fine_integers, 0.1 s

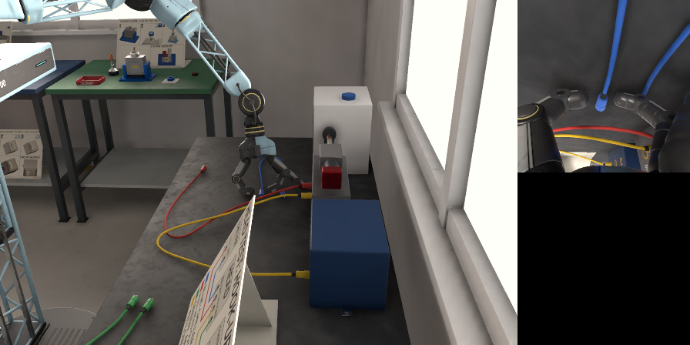R 770 187 6, 11 -33 -94, 98 18 5, 36, tips 0 -33 157, 30 125 157, 0 26 160, -30 125 157. Camera 910 -1201 749, -10 90 -43, 100 9 -4
77008,18683,574,18172,21669,-2606,3557,0,-3336,15676,3034,12514,15658,0,2551,16016,-3034,12474,15700

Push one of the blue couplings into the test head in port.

77046,18701,114,18173,21653,-2573,2654,0,-2937,15799,3034,12509,15664,0,2050,16016,-3034,12457,15728
